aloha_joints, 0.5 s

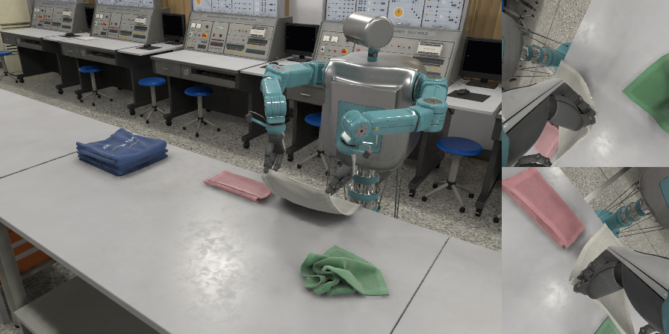R joints 105 9 -105 50 108 -81 -143, 639 -100 973, 61 9 -79, -79 1 -61, 0, tips 17 35 125, 21 51 126, 5 49 127. L joints 97 20 -87 56 100 -84 -156, 642 135 972, 58 -31 -75, 79 0 61, 0, tips 15 -39 125, 21 -49 125, 4 -48 126. Torso joints 286. Base. Camera 1721 642 1598, -72 -55 -42, -60 80 0
[1.696, 0.353, -1.521, 0.971, 1.741, -1.462, -2.729, 0.00, 0.015, -0.039, 0.125, 0.021, -0.049, 0.125, 0.004, -0.048, 0.126, 1.840, 0.153, -1.841, 0.879, 1.880, -1.407, -2.499, 0.00, 0.017, 0.035, 0.125, 0.021, 0.051, 0.126, 0.005, 0.049, 0.127, 0.286, 0.000, 0.000, 0.000]

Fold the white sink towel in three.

[1.700, 0.355, -1.519, 0.975, 1.738, -1.462, -2.727, 0.00, 0.020, -0.074, 0.106, 0.018, -0.025, 0.112, 0.005, -0.035, 0.118, 1.844, 0.154, -1.840, 0.883, 1.876, -1.403, -2.497, 0.00, 0.020, 0.073, 0.107, 0.018, 0.025, 0.113, 0.005, 0.035, 0.118, 0.286, 0.000, 0.000, 0.000]
